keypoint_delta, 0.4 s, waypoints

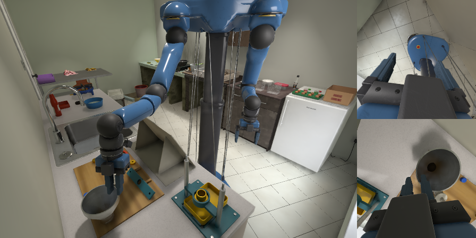R -221 471 397, -3 97 -25, -99 0 11, 22. L 371 557 792, -2 99 -10, -98 0 21, 94. Base. Camera 634, -1 46 89, 100 2 0

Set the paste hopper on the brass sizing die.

R499546492501499499501499499 L500500500 B500500500
